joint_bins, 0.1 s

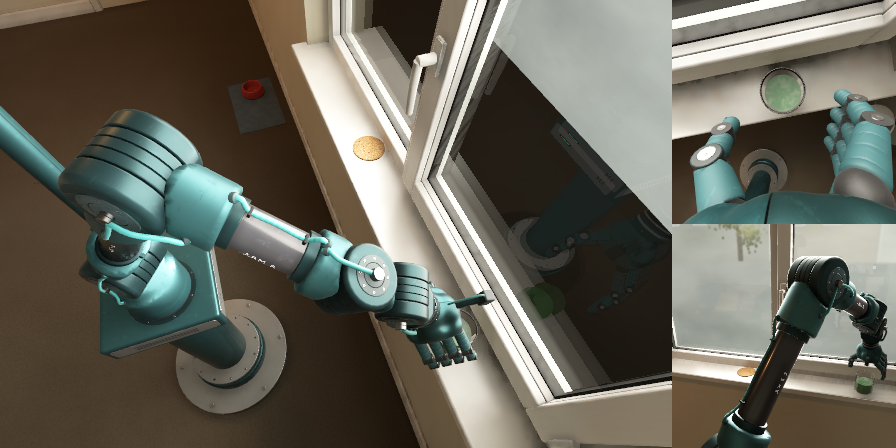R joints 36 28 97 -13 30 73, 598 -335 152, 45 -8 -89, -18 -98 0, 112, tips 0 -66 145, 35 64 147, 12 64 146, -12 64 146, -35 64 146. Camera 352 -446 851, 15 48 -86, 95 -32 -1

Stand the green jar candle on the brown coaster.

127 132 127 129 125 128 219 128 130 129 128 126 128 128 125 128 128 125 128 128 125 128
